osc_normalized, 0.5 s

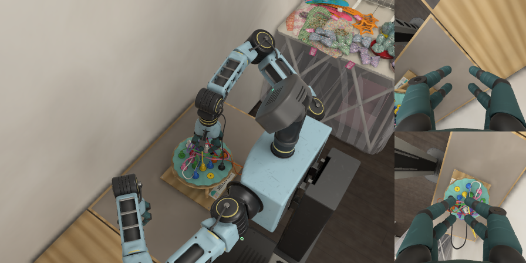R 301 16 345, 0 0 -100, 92 38 0, 14, tips 19 -15 131, 19 15 131, -19 15 131, -19 -15 131. L 363 338 230, 0 0 -100, 68 73 0, 30, tips 18 23 131, 19 -23 131, -19 -23 131, -19 23 131. Base. Camera -99 628 1360, 36 -50 -79, -81 -59 0

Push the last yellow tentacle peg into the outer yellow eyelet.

[0.261, -0.183, 0.055, 0.030, 0.005, -0.573, 0.75, 0.000, 0.000, 0.000, 0.000, 0.000, 0.000, 0.000, 0.000, 0.000, 0.000, 0.000, 0.000, 0.000, 0.000, 0.000, 0.000, 0.000, 0.000, 0.47, 0.000, 0.000, 0.000, 0.000, 0.000, 0.000, 0.000, 0.000, 0.000, 0.000, 0.000, 0.000, 0.000, 0.000, 0.000]
